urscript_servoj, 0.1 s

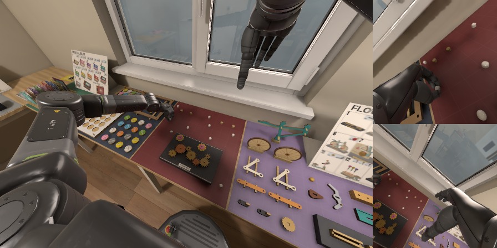R joints 116 9 -65 93 75 -113 77, 436 28 432, 0 0 -100, 100 0 0, 96, tips 15 -12 123, 21 106 124, 4 106 125, -13 107 122, -28 104 102. L joints 88 59 -109 84 64 -33 39, 574 373 15, 0 0 -100, -100 6 0, 8, tips 15 -34 125, 23 -56 125, 6 -57 124, -10 -40 62, -21 -39 56. Torso joints 250. Camera 106 35 576, 61 29 -74, 40 -92 -3
servoj([2.0188, 0.1639, -1.1332, 1.6291, 1.3020, -1.9639, 1.3506]) # right
rq_move(0) # right
set_thumb([0.015, -0.012, 0.123]) # right
set_index([0.021, 0.106, 0.124]) # right
set_middle([0.004, 0.106, 0.125]) # right
set_ring([-0.013, 0.107, 0.122]) # right
set_little([-0.028, 0.104, 0.102]) # right
servoj([1.5401, 1.0340, -1.9077, 1.4699, 1.1254, -0.5708, 0.6811]) # left
rq_move(234) # left
set_thumb([0.015, -0.034, 0.125]) # left
set_index([0.023, -0.056, 0.125]) # left
set_middle([0.006, -0.057, 0.124]) # left
set_ring([-0.010, -0.040, 0.062]) # left
set_little([-0.021, -0.039, 0.056]) # left
set_torso([0.250])

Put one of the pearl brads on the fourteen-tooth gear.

servoj([1.5482, 1.0419, -1.9039, 1.4817, 1.1236, -0.5804, 0.6812]) # left
rq_move(255) # left
set_thumb([0.015, -0.042, 0.123]) # left
set_index([0.023, -0.054, 0.124]) # left
set_middle([0.006, -0.056, 0.124]) # left
set_ring([-0.010, -0.040, 0.060]) # left
set_little([-0.021, -0.040, 0.054]) # left
